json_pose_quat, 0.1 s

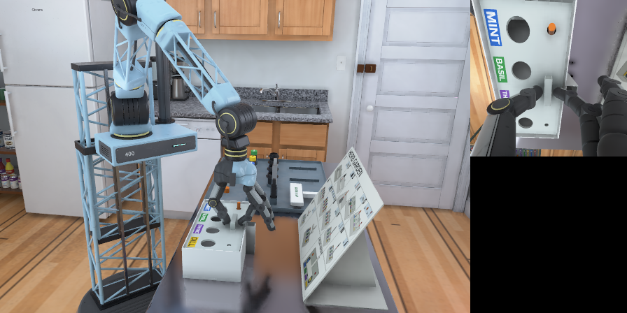R 725 25 1020, 0 -1 -100, 68 73 -1, 19, tips 0 -23 176, 30 99 174, 0 19 178, -30 104 172. Camera 1557 -573 1538, -77 55 -31, 58 81 1
{"arm": {"position": [0.725, 0.025, 1.020], "rotation": [0.001, -0.364, -0.931, 0.004], "gripper": 0.019, "thumb": [0.000, -0.023, 0.176], "index": [0.030, 0.099, 0.174], "middle": [0.000, 0.019, 0.178], "ring": [-0.030, 0.104, 0.172]}}

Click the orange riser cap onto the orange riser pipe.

{"arm": {"position": [0.720, 0.027, 1.038], "rotation": [0.001, -0.376, -0.926, 0.004], "gripper": 0.020, "thumb": [0.000, -0.024, 0.176], "index": [0.030, 0.119, 0.162], "middle": [0.000, 0.021, 0.178], "ring": [-0.030, 0.120, 0.161]}}
